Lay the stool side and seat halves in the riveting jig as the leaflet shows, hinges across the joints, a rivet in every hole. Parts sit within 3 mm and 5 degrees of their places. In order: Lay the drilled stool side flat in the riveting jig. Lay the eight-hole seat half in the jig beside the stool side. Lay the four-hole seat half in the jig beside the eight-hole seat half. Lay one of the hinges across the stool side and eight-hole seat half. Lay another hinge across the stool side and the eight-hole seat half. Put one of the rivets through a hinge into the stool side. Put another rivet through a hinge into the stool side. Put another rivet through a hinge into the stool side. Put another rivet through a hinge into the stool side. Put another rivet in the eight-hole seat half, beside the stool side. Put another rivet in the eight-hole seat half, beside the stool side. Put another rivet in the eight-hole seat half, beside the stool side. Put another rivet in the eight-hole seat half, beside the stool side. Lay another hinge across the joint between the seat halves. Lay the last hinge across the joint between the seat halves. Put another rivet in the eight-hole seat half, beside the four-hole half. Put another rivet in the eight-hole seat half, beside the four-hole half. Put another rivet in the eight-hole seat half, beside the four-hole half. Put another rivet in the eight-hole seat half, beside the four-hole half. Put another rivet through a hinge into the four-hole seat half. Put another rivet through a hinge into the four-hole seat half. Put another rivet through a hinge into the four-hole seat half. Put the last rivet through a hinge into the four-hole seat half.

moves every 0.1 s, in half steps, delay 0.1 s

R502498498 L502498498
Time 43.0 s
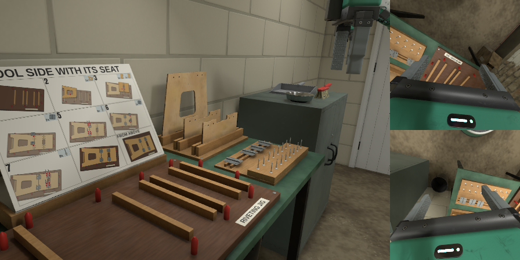C516 R627509496501600500477500403110e706469544 L570509382500600500478500403110e601468296

B503499495
B512496483
B525491466
B536486451
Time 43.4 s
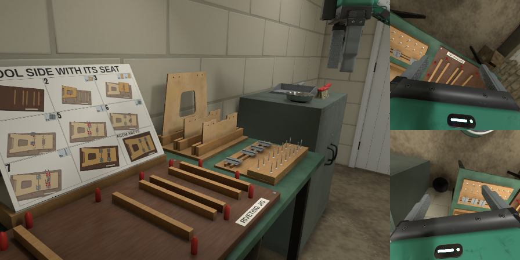C516 R629509502501600500472501404110e709469547 L567508391500600500473500404110e592468304

B544483439
B549481431
B550480429
B547481432
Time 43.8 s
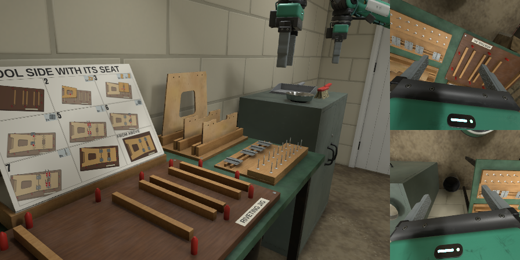C516 R635510531501600500454500411110e723469559 L552509434500600499455500411110e562468343

B542483440
B534487451
B523491467
B511496485
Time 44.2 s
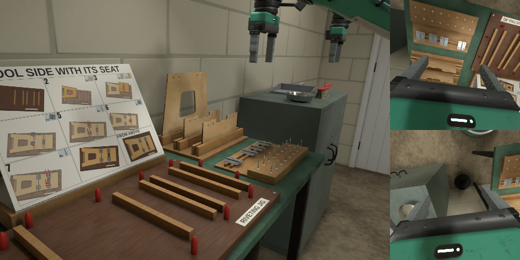C516 R644510552501600499442500419110e735469565 L549509467500600499443499418110e545467374

hold
hold
hold
hold
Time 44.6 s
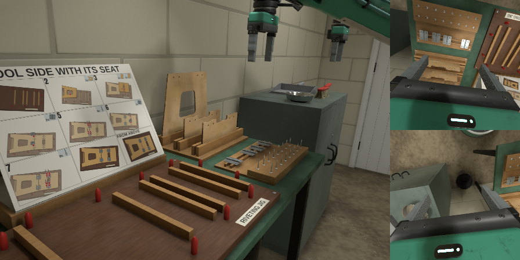C516 R645509551501600500442500419110e736469566 L549509467500600500442500418110e544467376

hold
hold
hold
hold
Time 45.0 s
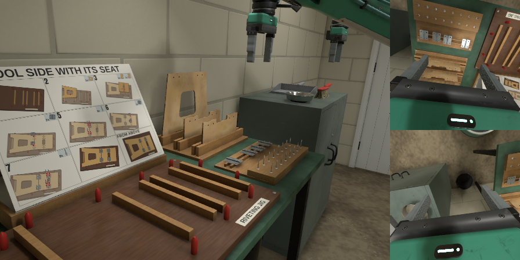C516 R645509552501600499441500419110e736469566 L549509468500600499442500418110e544467376

L502500498
L506502505504496496500
L515504513507490491500e498506504
L522504520511486485500e500502504
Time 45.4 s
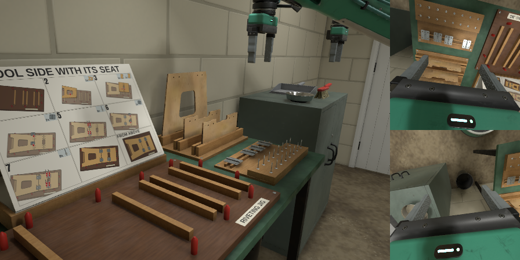C516 R645509552501600500441500419110e735469566 L550510469503600502445503417110e544468376

L530502527514480479500e500502502
L537500533516474473500e498506502
R500498498 L544498542519468468500e496508502
L548494550522462460500e496510500
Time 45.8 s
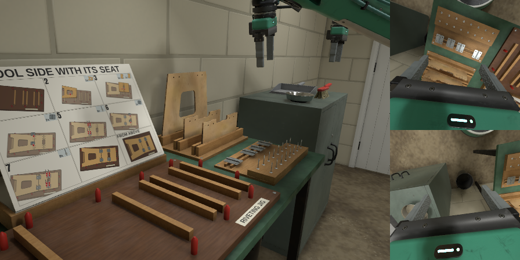C516 R645509552501600500441500419110e735469566 L558510477520597515463522410110e544468376

L551486557522454452500e496510500
L551476563521448446500e496510500
L546462566518442437500e496512500
L538452572514436429500e496514500
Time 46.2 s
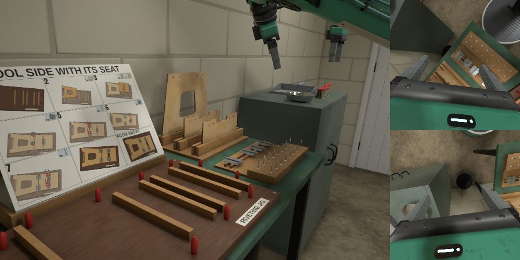C516 R645509552501600500441500419110e735469566 L568506490544581539510539409110e543470376

L524440574511432421500e496512500
L505432577508428412500e494514497
L483426575504424404500e494516497
L460426571501422398500e494518495
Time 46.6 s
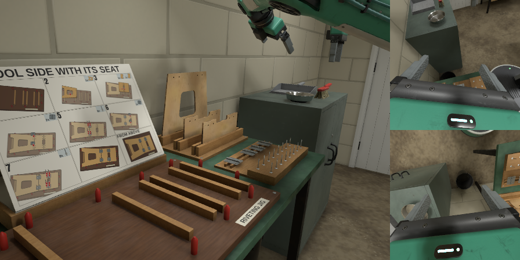C516 R645509552501600500441500419110e735469566 L570493507555546569572517432110e543472375

L434430566500422392500e494518497
L410438560498422385500e494518501
L391450553498424381500
L380462544499426377500
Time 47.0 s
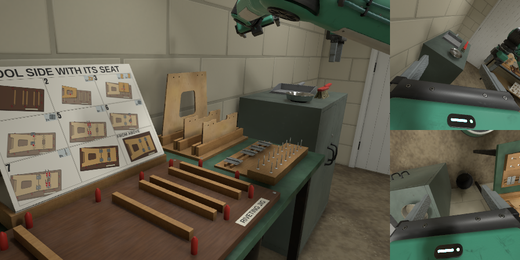C516 R645509552501600500441500419110e735469566 L552480520531512594583448479110e542474375

L375480533501430376500
L374496519503432378500
L377518505507432380500e496516518
L384536490508434382500e496516518
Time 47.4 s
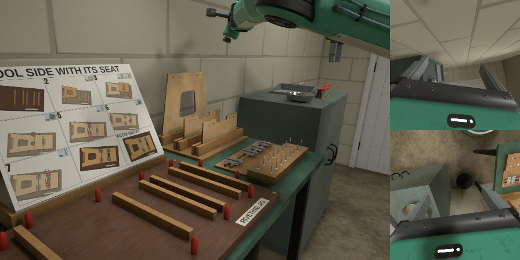C516 R645509552501600500441500419110e735469566 L526480525486503599513401505110e541477378

L395554479512434389500e496516518
L406566468514434393500e496514518
L423576459513434403500e498510518
L436582450512434411500e498510518
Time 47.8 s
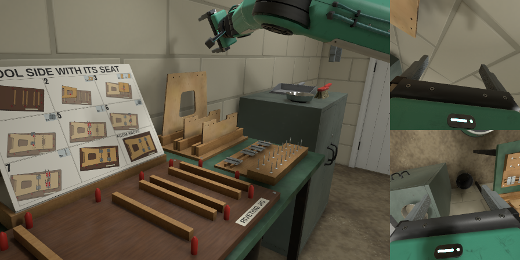C516 R645509552501600500441500419110e735469566 L506493520450520584442420485110e541479380

L453584446511436419500e498510518
L469582445508440428500e499510514
L481578444506442436500e500506518
L493568447505446446500e501506516
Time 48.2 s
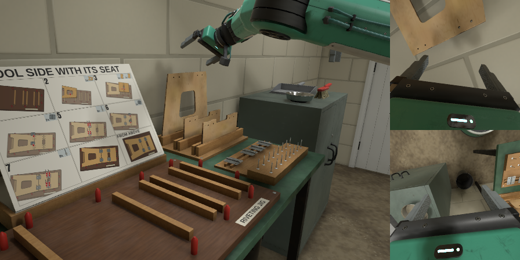C516 R645509552501600500441500419110e736469566 L499511509436547560423461449110e540481383

L500560450504452454500e501504516
L504552454501458462500
L506540460501464470500
L507530468500472478500
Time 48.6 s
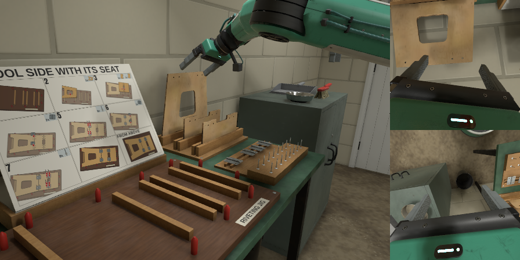C516 R645509552501600500441500419110e735469566 L499522500436565541435483426110e540483384

L506522474499480484500
L506514482499488490500
L503506490501494494500
L502500496500498498500
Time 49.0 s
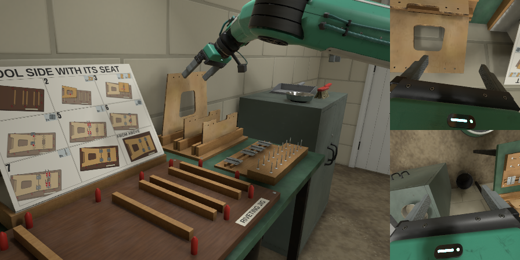C516 R645509552501600500441500419110e735469566 L500526497438570534442488419110e540484385

L500498498
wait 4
L502496496
hold
L502496496
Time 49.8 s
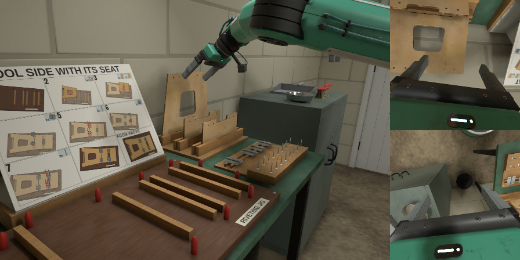C516 R645509552501600500441500419110e735469566 L500526497437570534442488419110e540484385

hold
hold
L483524507500500500491e499512516
L464552517e498526526
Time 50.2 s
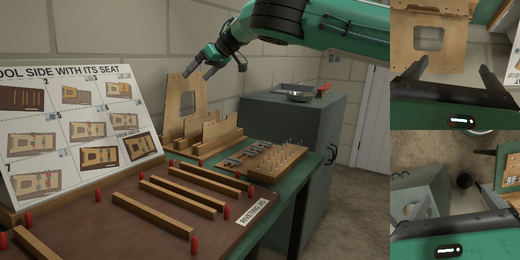C516 R645509552501600500441500419110e735469566 L499527497437570534442488419102e540484385

L454570522e499534536
L454570524
L460558519
L473544512
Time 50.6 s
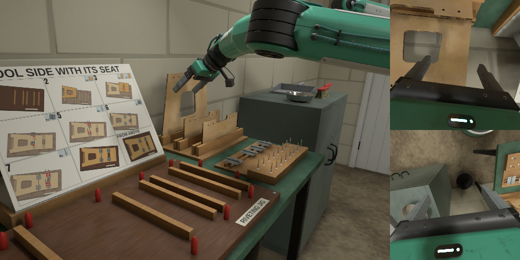C516 R645510552501600500441500419110e735469566 L489541502438571534442487419101e540491392

L486522505
hold
hold
hold
L485512507
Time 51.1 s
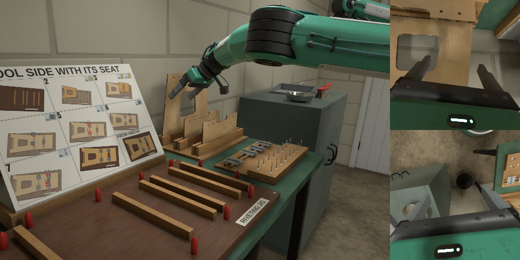C516 R645509552501600500441500419110e736469566 L488544503438570534442487419101e540494394

L469528515
L466536517
L471532515
L475528512
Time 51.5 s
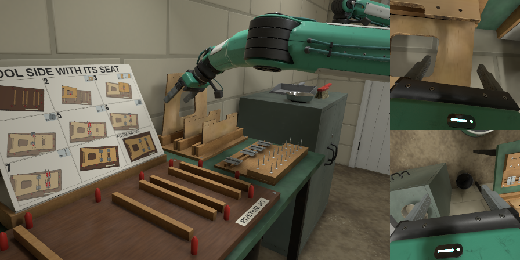C516 R645510552501600500441500419110e735469566 L482550507438571534442487419101e541499399

L477522510e507514531
L486514505
hold
hold
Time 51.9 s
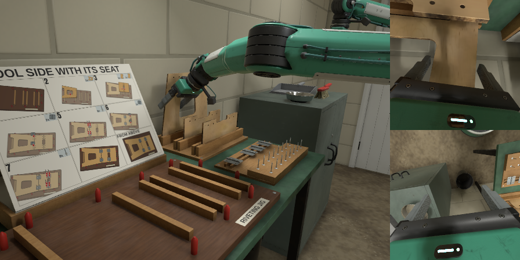C516 R645509552501600500441500419110e736469566 L478555509438570534442487419101e542500403

hold
hold
hold
L502498498500500500460
L502498498500500500460
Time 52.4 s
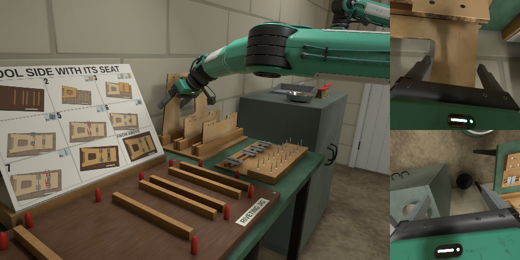C516 R645509552501600500441500419110e736469566 L478555509438570534442487419099e542500403

L502498498500500500460
L500498496500500500490
L500498496500500500490
L500498496500500500490
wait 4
L502462498
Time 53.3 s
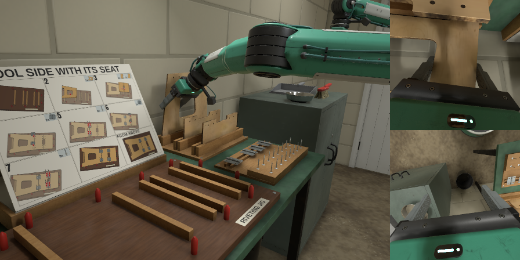C516 R645509552501600500441500419110e736469566 L478555509438570534442487419084e542500403

L500426496500500498500
L497398486499502494500
L493396471493506489500e503452488
L484400456487510483500
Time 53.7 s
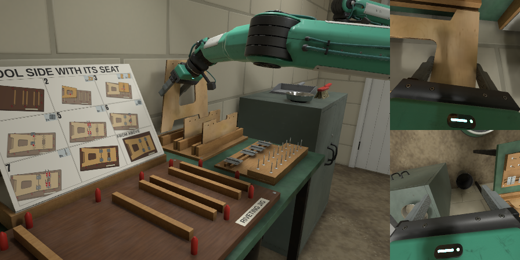C516 R645509552501600499441500419110e736469566 L477537506441574533440487421084e542492400

L479410444484514476500
L476422434480516474500
L478436430480516476500
L487460425478520478500
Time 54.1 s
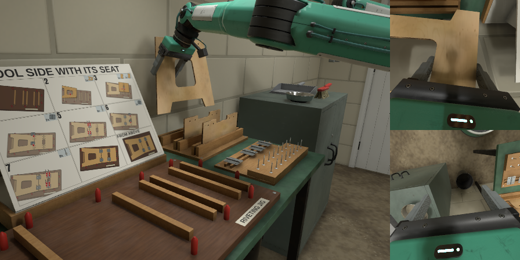C516 R645509552501600500441500419110e736469566 L472521494458587527429487431084e542485399

L493482419478522480500
L496502413478524482500
L496512411478524482500e498500482
L496518409478524482500e495504486
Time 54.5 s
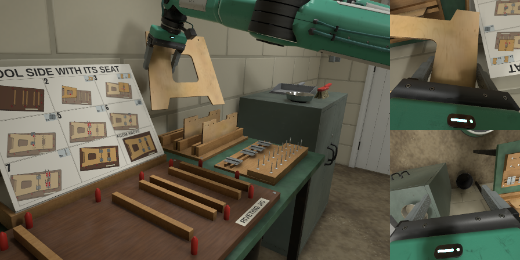C516 R645509552501600500441500419110e736469566 L470520477474595518416487447084e542484394

L498518411478524482500e497504488
L498524409477526484500
L498528409475526488500
L498536409475526490500
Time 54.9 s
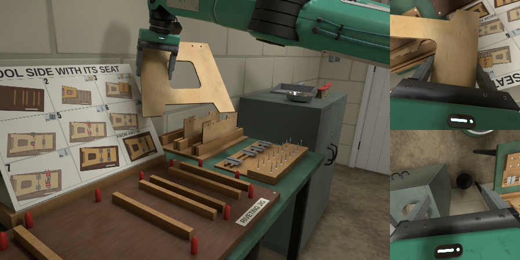C516 R645509552501600500441500419110e736469566 L469525459486599505406489467084e540485388

L498540411475526492500
L498544409474528494500
L500542412474528494500e495514467
L500542412474528494500e497512466
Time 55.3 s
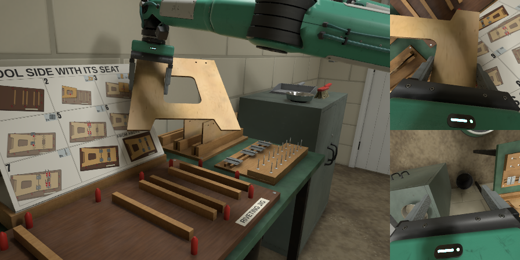C516 R645509552501600500441500419110e736469566 L469534441490599489401489489084e539488379

L498540411474526494500e497512470
L498542411474526494500e497516468
L498544411474528494500e499514464
L498546411476528498500
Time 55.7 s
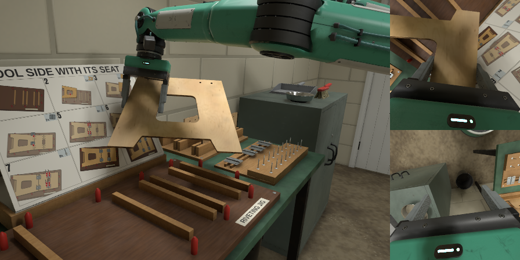C516 R645509552501600500441500419110e736469566 L468544423489596473401492512084e538490370

L498546411476528502500
L498548411476528504500
L498550411475528506500
L498550411477528506500
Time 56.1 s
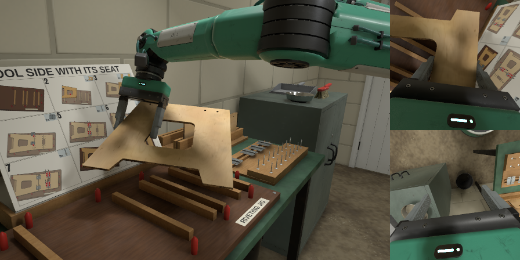C516 R645509551501600500441500419110e736469566 L466554404479589460406493534084e540493356

L498548411475528506500e511512447
L498548413475528506500e513512449
L497548415477528508500e512512451
L497548417477526508500
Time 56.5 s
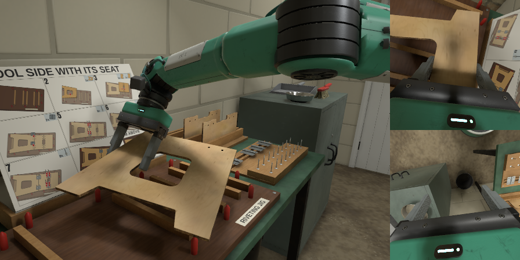C516 R645509552501600500441500419110e735469566 L465566386464580452416495554084e543496343

L499542424479524506500
L499534438482520504500
L500524454486514503500
L502512476492508501500
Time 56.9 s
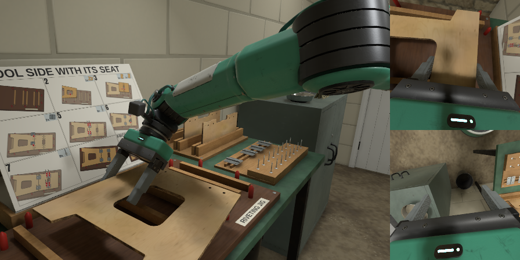C516 R645509551501600500441500419110e735469566 L464574372453572449426499567084e546499334

hold
hold
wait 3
L502494500
hold
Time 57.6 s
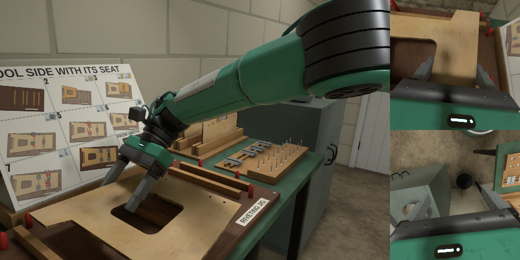C516 R645509551501600500441500419110e735469566 L464574371452571448426499568084e546499333

hold
L502496500
hold
L498498500
L478504502496500500500
L453508504
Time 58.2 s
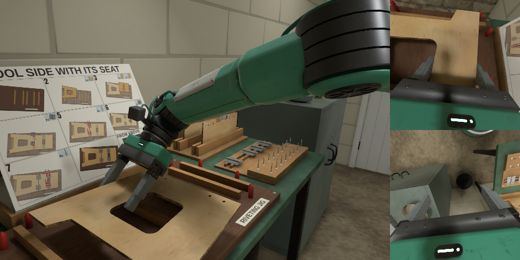C516 R645509551501600500441500419110e735469566 L463574372452571448426500568084e545500335

L441512505
L443512505
L462512503
L480512500
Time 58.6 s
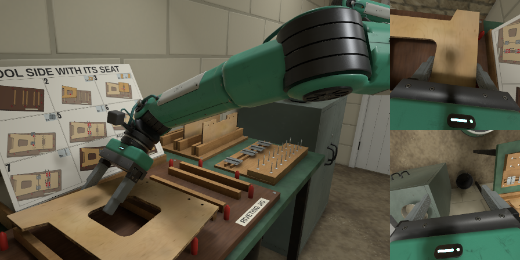C516 R644509552501600500441500419110e735469566 L451578373452570447426501567084e542503345

L494516499
L500516500498500500500e494506518
L502514500e495504516
L504510500e497504512
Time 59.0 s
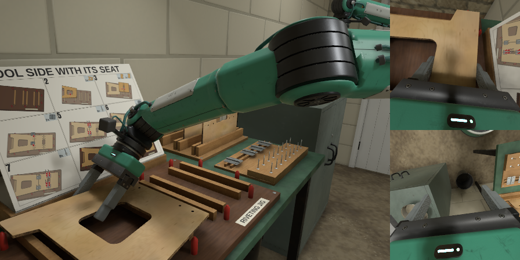C516 R645509551501600500441500419110e735469566 L449581373452570447426500568084e541504347

L504508500
L502506500
L502502498
hold
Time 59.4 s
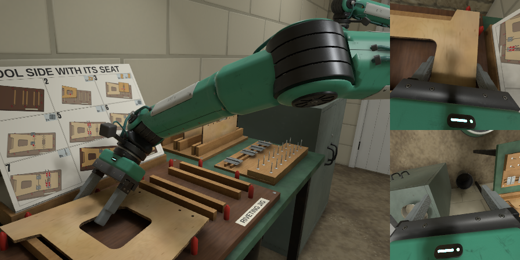C516 R645509551501600500442500419110e735469566 L450583373452570447426501568084e541505347

hold
hold
L502500498500500500513
hold
hold
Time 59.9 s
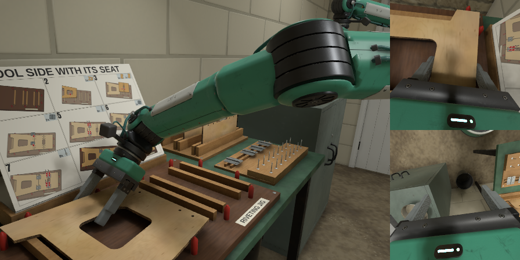C516 R645509552501600500441500419110e735469566 L450583373452570447426501568097e541505347

hold
hold
hold
L509462509
L518428520504498500500
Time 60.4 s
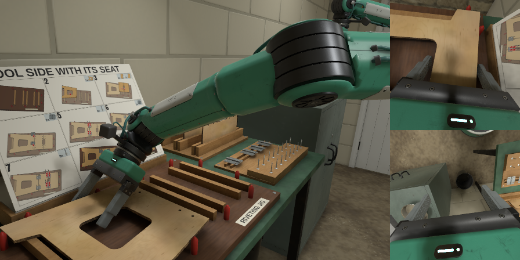C516 R645509551501600500441500419110e735469566 L450581373452570447426501568097e541504347

L530420543514490503500
L541438562524482502500
L542456574528478502500e497478516
L540466574532476503500
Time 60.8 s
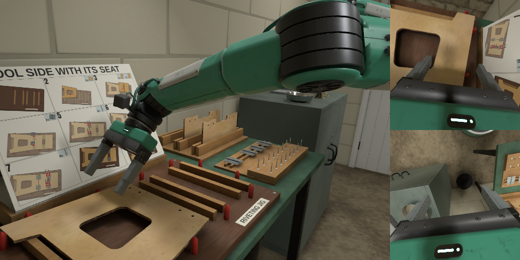C516 R645509551501600500441500419110e735469566 L457568385456576453420490559097e542498345

L540472574532476503500
L540472572532476503500
L540474574532476503500
L540472574532476503500
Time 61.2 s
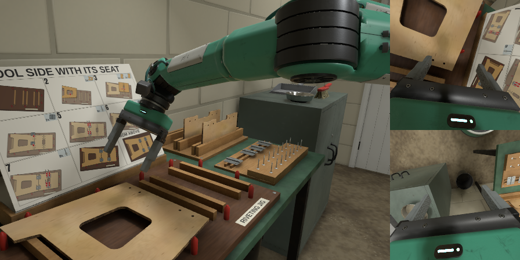C516 R645509551501600500441500419110e735469566 L465563400461585464411476540097e541496347

L540472574532476503500e497490516
L540472572532476503500
L540472574534476503500
L540474574532476503500
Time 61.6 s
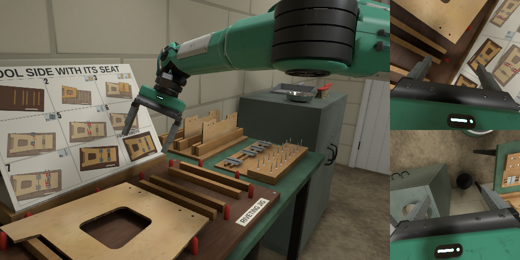C516 R645509552501600500441500419110e735469566 L473557416464591479407467517097e541495348

L538474574532476503500
L538476574532478503500e497496516
L538478574534478503500e497494516
L538478574532476505500
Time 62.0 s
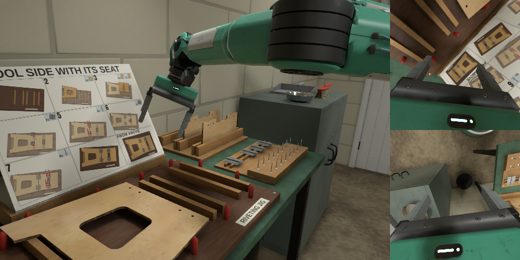C516 R645509552501600500441500419110e735469566 L481552432464593494407464493097e541494351

L538480572532476503500
L538482574532476503500
L538486574534476503500
L536486573534478505500
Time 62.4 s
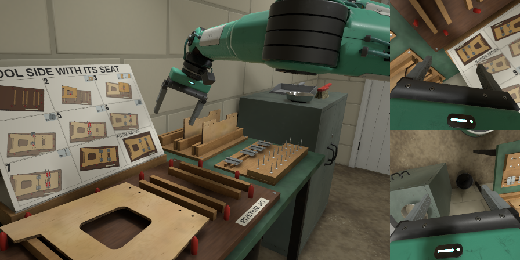C516 R645509552501600500441500419110e735469566 L489549448462592509411466468097e540495354

L536486573532478505500e496502522
L536486571532476503500
L536486573532476503500
L536488571532476503500
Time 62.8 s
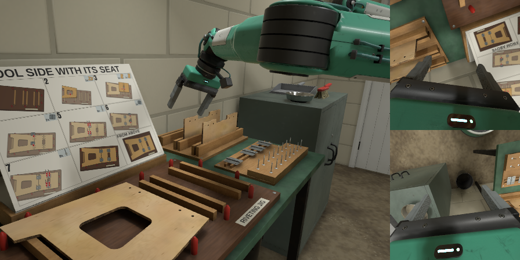C516 R645509552501600500441500419110e735469566 L496546463456587523420474446097e539496359

L536486571534478503500
L536486571534478503500e495510536
L536486571532476505500e496506546
L534486571532476505500
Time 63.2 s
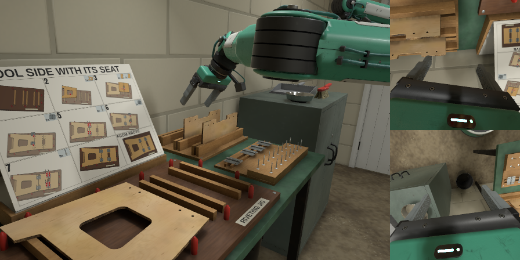C516 R645509552501600500441500419110e735469566 L503544479449579534431487429097e538498367

L530498569530478503500
L520508564528482502500
L506532543518488502500
L492540521
